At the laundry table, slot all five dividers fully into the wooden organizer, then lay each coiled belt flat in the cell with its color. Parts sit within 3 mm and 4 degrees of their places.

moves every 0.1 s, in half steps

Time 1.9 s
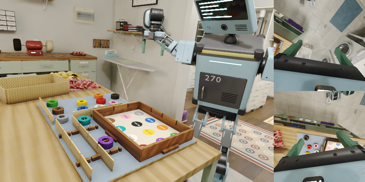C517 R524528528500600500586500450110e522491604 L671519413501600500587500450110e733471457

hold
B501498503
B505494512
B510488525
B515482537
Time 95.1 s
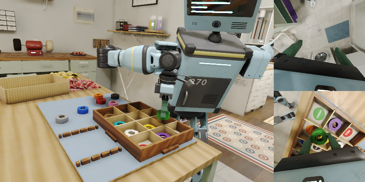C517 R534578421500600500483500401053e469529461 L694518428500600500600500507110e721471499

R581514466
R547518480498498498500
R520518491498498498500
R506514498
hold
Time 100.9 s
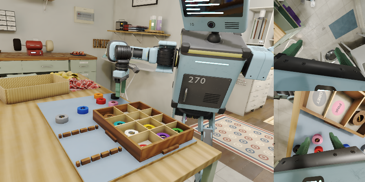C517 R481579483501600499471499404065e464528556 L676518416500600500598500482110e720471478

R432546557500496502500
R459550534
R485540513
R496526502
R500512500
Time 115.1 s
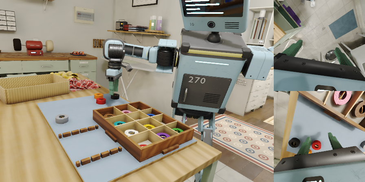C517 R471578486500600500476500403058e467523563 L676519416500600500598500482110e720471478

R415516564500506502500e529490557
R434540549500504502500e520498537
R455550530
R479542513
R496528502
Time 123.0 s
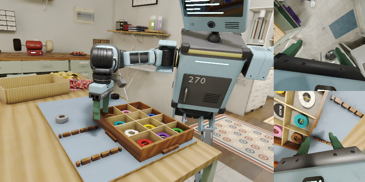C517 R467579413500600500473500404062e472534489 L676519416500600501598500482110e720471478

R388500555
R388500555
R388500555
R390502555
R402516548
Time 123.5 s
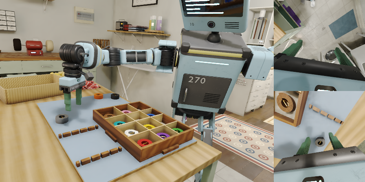C517 R436579429500600500473500404062e467533498 L676519416500600500598500482110e720471478

R422540538
R449552524
R478544509
R494528500
R500514498
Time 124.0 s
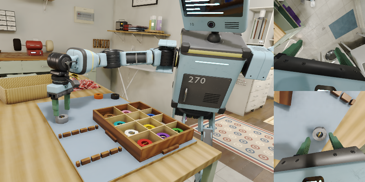C517 R424590435499600501473500404062e468535498 L676519416500600500598500482110e720471478

R500506500
R500502500
hold
hold
R500510500500502500504
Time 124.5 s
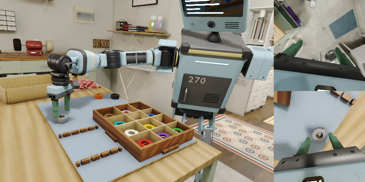C517 R424590435499600501473500404062e468536498 L676519416500600500598500482110e720471478

R500522502
R500526500
R500522500
R500514500
hold
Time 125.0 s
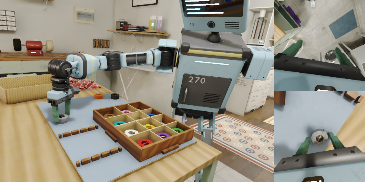C517 R424596435499600501472500404066e468538498 L676519416500600501598500482110e720471478

R500500500
hold
R500500500500500500460
R500500500500500500460
R500500500500500500460
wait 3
R500500500500500500460
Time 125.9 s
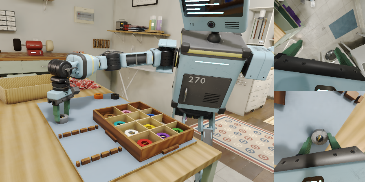C517 R424596435499600501472500404053e468538498 L676519416500600500598500482110e720471478

R500500500500500500490
R500498500500500500490
R500490500500500500490
R500478500
R500464500
R502450502
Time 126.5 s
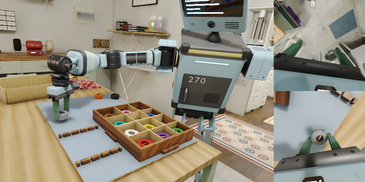C517 R424590435499600501472500404053e468536498 L676519416500600501598500482110e720471478

R514436507500498500500
R531430513500496498500e484470535
R553450520500494498500
R573476527500494500500
R586490532500494500500
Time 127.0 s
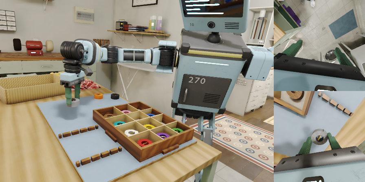C517 R437577440498600500477500403053e463531510 L676519416500600501598500482110e720472478

R600496538502492498500
R612500541502490498500
R622502545500488498500
R626502544500488498500
R626502544500490498500
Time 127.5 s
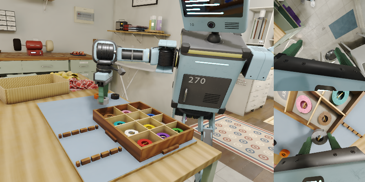C517 R469577451499600500486500401053e461531526 L676519416500600501598500482110e720472478

R626502544502490498500
R626502544502488498500
R622502543500488498500
R616504541500490498500
R602510536500492498500
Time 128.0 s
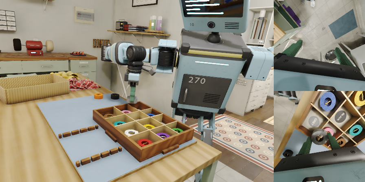C517 R502578463499600500496500400053e461531528 L676519416500600501598500482110e720472478

R569518523500494498500
R536522510e501500488
R514516503
R504508500
hold
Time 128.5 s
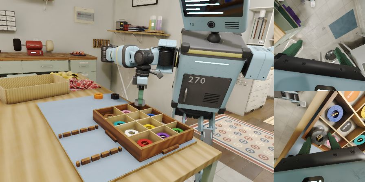C517 R509582466501600500498500400053e461532526 L676519416501600501598500482110e720471478

hold
hold
R500512500
R500526502
R500542500
R500552500
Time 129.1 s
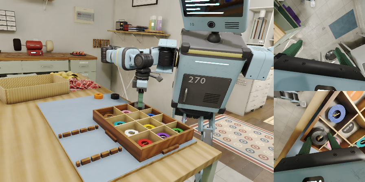C517 R509587466501600500498500400053e461533526 L676519416500600500598500482110e720471478

R500546500
R500530500
R500514500
hold
hold
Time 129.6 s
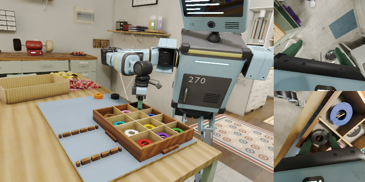C517 R509594466501600500498500400053e461534526 L676519416500600500598500482110e720471478

hold
R500502500500500502510
R500502500500500502509
hold
hold
R500492500
